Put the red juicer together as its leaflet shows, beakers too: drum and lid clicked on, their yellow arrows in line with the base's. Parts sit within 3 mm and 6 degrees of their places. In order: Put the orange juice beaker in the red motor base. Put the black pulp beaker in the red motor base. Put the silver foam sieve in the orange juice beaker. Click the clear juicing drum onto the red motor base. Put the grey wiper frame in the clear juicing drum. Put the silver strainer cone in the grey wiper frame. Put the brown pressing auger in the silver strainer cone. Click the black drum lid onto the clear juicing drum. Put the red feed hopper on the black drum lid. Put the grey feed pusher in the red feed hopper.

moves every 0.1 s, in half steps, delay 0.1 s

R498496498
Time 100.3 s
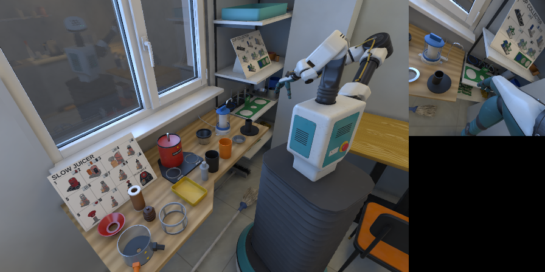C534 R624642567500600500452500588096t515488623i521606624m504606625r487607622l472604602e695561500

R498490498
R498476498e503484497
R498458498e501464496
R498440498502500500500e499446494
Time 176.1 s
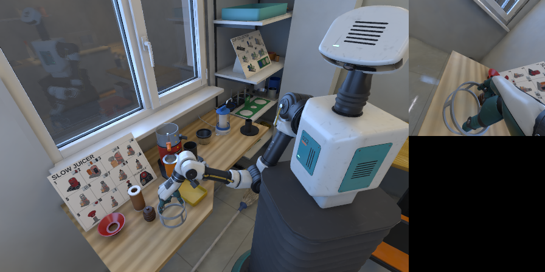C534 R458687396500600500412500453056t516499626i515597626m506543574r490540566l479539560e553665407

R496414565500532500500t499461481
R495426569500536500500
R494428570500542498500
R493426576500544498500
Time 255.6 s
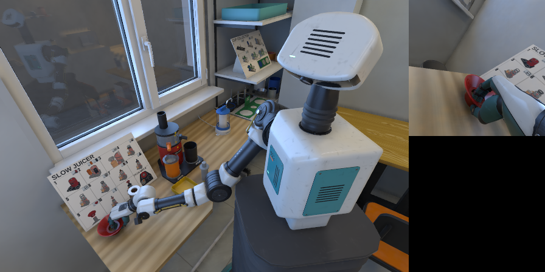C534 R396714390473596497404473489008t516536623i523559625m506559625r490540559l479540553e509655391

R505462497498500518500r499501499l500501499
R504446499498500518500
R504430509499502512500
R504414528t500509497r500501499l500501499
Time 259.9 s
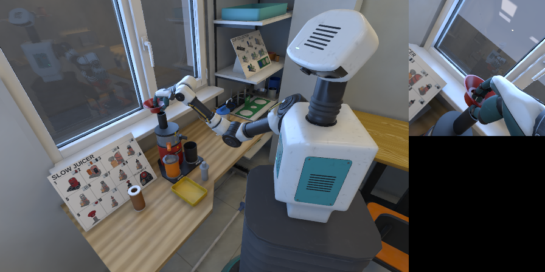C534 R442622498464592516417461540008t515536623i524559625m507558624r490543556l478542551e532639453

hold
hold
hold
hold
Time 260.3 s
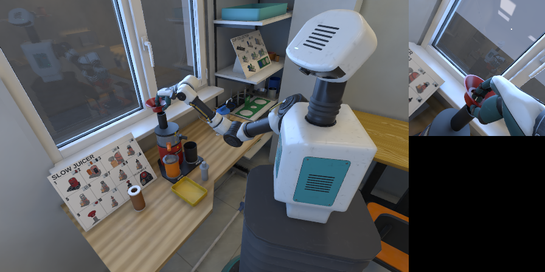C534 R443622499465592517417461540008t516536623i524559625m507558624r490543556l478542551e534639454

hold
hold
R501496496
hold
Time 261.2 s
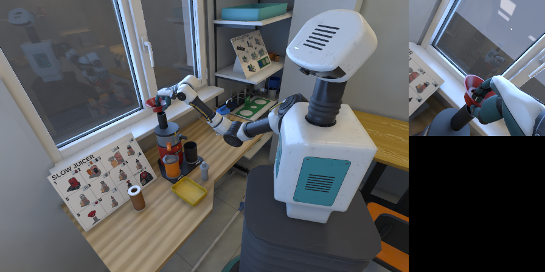C534 R443622500465592517417461541008t516536623i524559625m507558624r490543556l478542551e535638455

R508528512491506502500
R504524501
hold
hold
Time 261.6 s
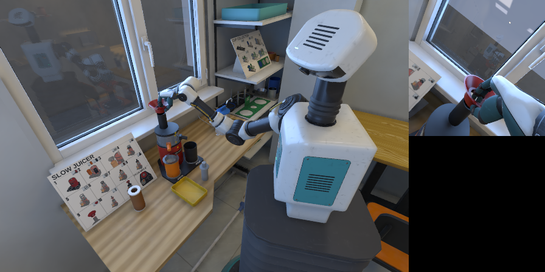C534 R445627504466593514419463546008t516536623i524559625m507558624r490543556l478542551e537639457

hold
R501506496
R501516496502502498500
R501524496
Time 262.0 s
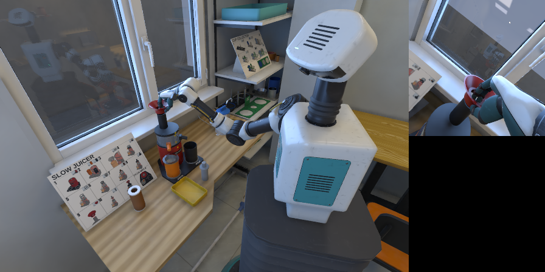C534 R444627504466593514419463546008t516536623i524559625m507558624r490543556l478542551e538639457

R501520496500502498500
R503520497500502500500
R503516497
hold
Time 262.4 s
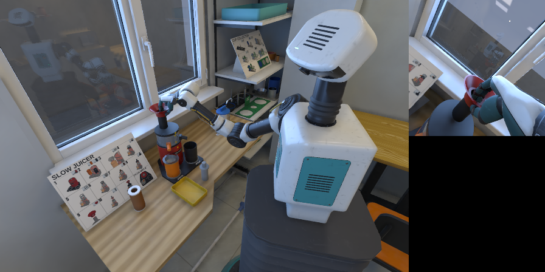C534 R444633504467593515420464547008t516536623i524559625m507558624r490543556l478542551e539641455

R502500498
hold
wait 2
Rt501504499i499498499m499497499
R501496496t500499500i500499500m500499500
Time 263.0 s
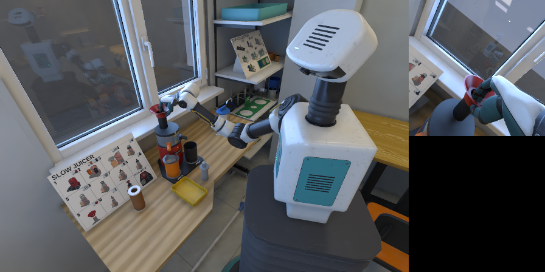C534 R444634504467593515420463547008t516536623i524559625m507558624r490543556l478542551e540642455

Rt500498500i500502500m500502500
Rt500496500i500504500m500504500
Rt500490500i500511500m500511500r500499502l500499501
Rt500490501m500511501r500498506l501497503
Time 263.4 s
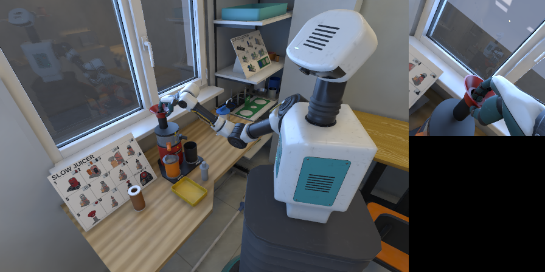C534 R444634504467593515420464547015t515532623i524562625m507562624r490543556l478542551e539642455

Rr500499504l501498505
hold
R510482492t500498501r500498503l500500502
R526458483r500498504l500500502
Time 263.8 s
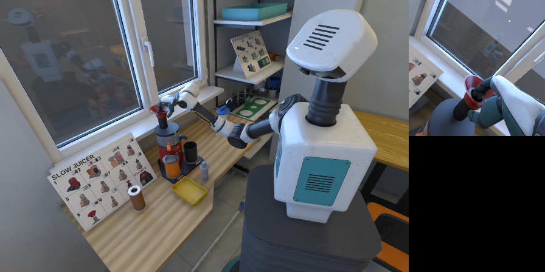C534 R444634504467593515420464547033t515523624i524571625m507572625r490541560l479539556e539642455

R541434474t500496500i500504501m500503500
R545418471r500500502l500500502
R549430464501500494500
R558460453501502488500r500501501l501500502
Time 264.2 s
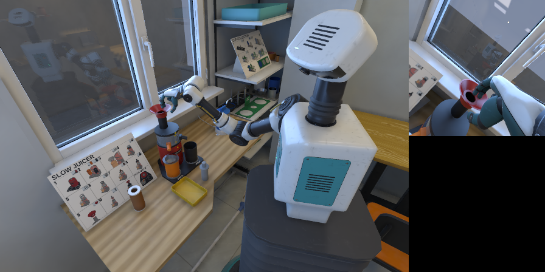C534 R452622500466593516420463547039t515520624i524574626m507574625r490539565l478539558e542641458

R565504441497502485500r500501501
R570538436495502487500
R570562436495502487500
R567576439493500486500
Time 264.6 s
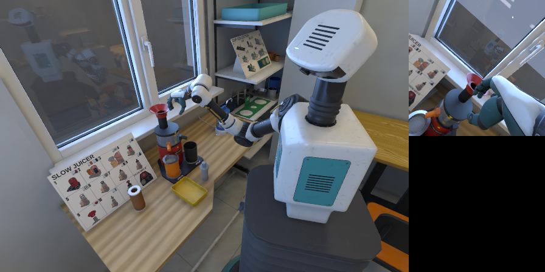C534 R464624489475596515418470549040t515519624i524574626m507575625r490540566l479539559e547643459

R560584444491500486500
R557588445491500486500
R553590448491500486500
R552592450493498486500
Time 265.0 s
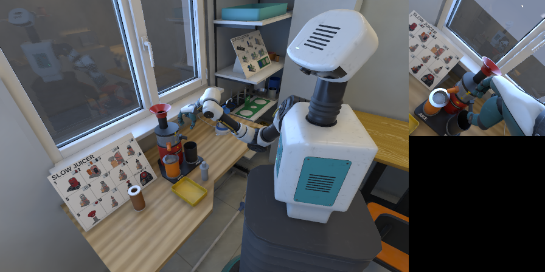C534 R477641479483598510416480551040t515519624i524574626m507575625r490540566l479539559e562651456

R550594452491498486500
R550594452491498486500
R547594453491500486500
R547596453493500486500
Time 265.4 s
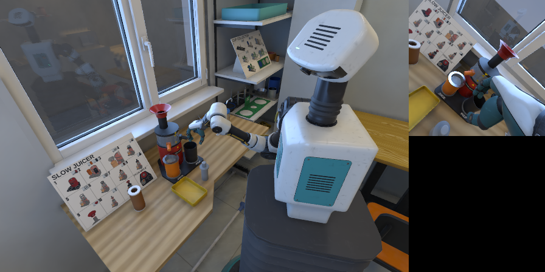C534 R487659470492600504414491551040t515519624i524574626m507575625r490540566l479539559e576657449

R540592460494500488500
R527584471496500491500
R514562485497500495500
R506532493
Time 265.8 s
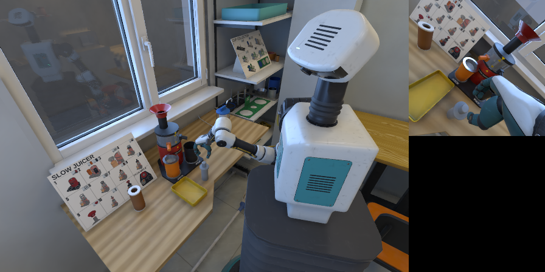C534 R494677463499600501414499551040t515519624i524574626m507575625r490540566l479539559e585663436

hold
hold
hold
hold
R497498497
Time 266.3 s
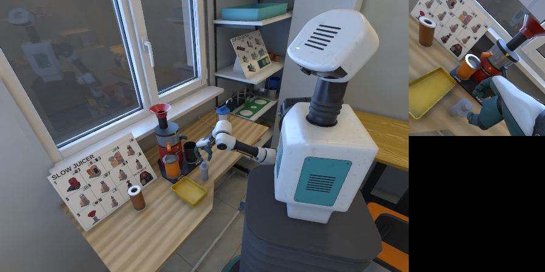C534 R495679463500600500414499551040t515519624i524574626m507575625r490540566l479539559e587664434

hold
R496498499
hold
hold
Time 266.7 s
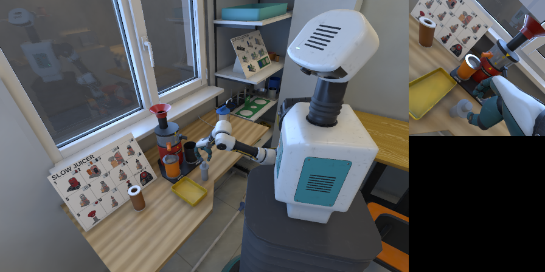C534 R494679463499600500414499551040t515519624i524574626m507575625r490540566l479539559e587664434

hold
R498518498t500505500i500495500m500495500
R498536498
R501550496t500502500i500497500m500499500
R500546498t500507499i499496499m499497499r500500499l500500499
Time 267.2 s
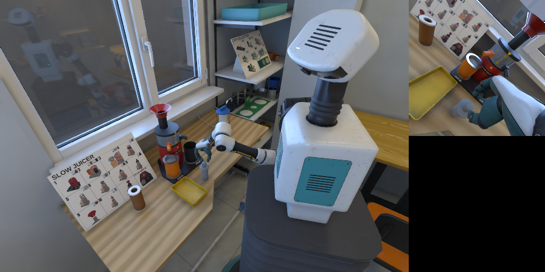C534 R494683463500600500414500551033t515523624i524571626m507571625r490540566l479539559e587665432

R500530498t500502499i500498499r499500500l499500500
R498512498t500506499i500496499m500495499r500500499l500500499
R498500498500500500500t500498501i500502501m500501501r500500501l500500501
Rt500501501i500497501m500497501
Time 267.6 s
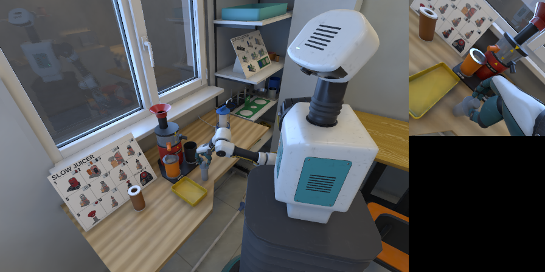C534 R494689463500600500414499551025t515527623i524567625m506568624r490540565l478539559e589665429

Rt500502501i500496501m500496501
Rt500504500i500493500m500495500
Rt500505500i500493500m500494500
Rt499500500i500492500m500494500
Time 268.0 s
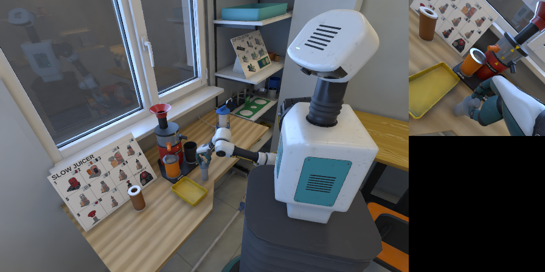C534 R494690463500600500414500551020t515529625i524563626m506564626r490540566l478539560e589665429

Rt500504499i499497499m500498499
Rt501511497i499496498m500497498r500500497l501500498
Rt502518495i499495497m500496497
Rm500495497r500500497l501500497
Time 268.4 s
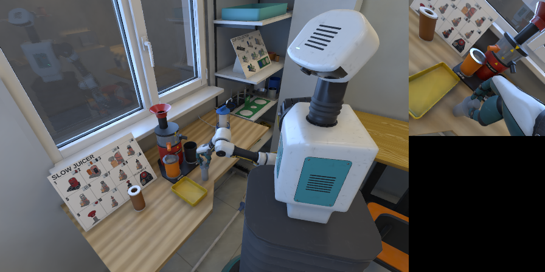C534 R494690463500600500414500551018t515528625i524560626m506562626r490540566l479539559e589665429

Ri498491497m500492497r500500497l501500497
Rr500500497
Rr500500497l500500498
Rr500500497l500500498
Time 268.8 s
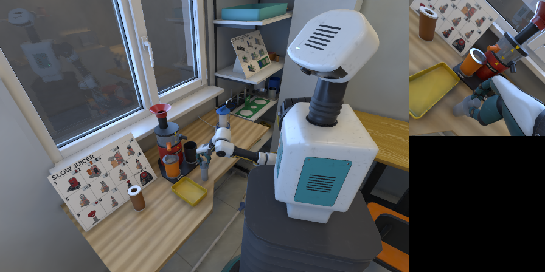C534 R494690463500600500414500551016t515530624i524561626m506562625r490540561l479539556e589665429

hold
R498488498r500501497l500501498
R498476498
R498464498
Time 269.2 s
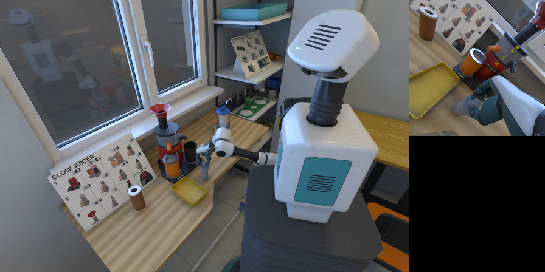C534 R494689463500600500414500551016t515530624i524561626m506562625r490540558l479540553e589665429

R498462498r499501499l500501499
R498468498
hold
R500492498r500502499l500501499
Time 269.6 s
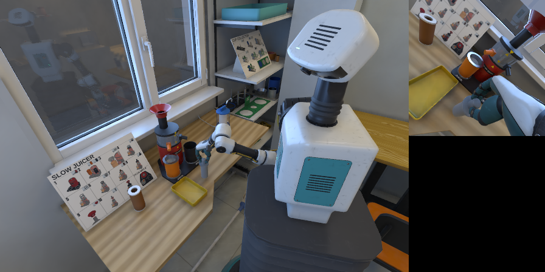C534 R494683463499600500414499551016t515530624i524561626m506562625r490541557l478541552e587665432

hold
hold
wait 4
R500498498
hold
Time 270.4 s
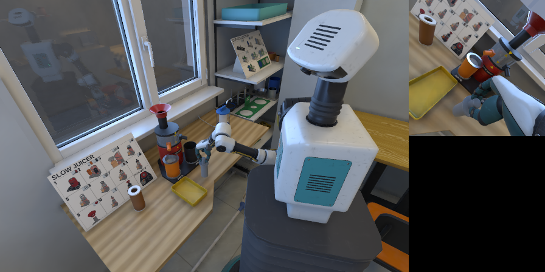C534 R494682463500600500414500551016t515530624i524561626m506562625r490543556l478542551e587664432

hold
R498498498
R498492500
R498464500
R495432505
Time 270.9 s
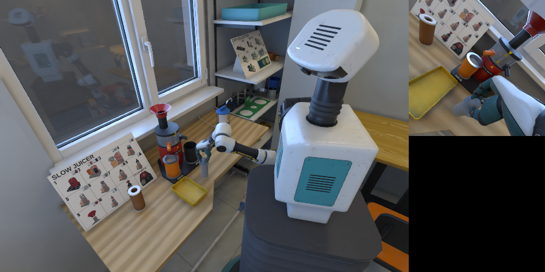C534 R494682463500600500414500551016t515530624i524561626m506562626r490543556l478542551e587664433

R487406522
R480398543
R473396557
R471400563
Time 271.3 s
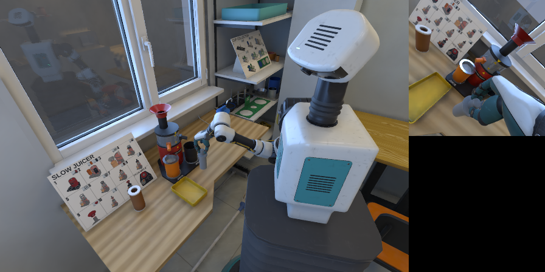C534 R492668467499600500414499551016t515530624i524561626m506562626r490543556l478542551e583659446

R469404565
R469402565500498500500
R469404567
R469404567
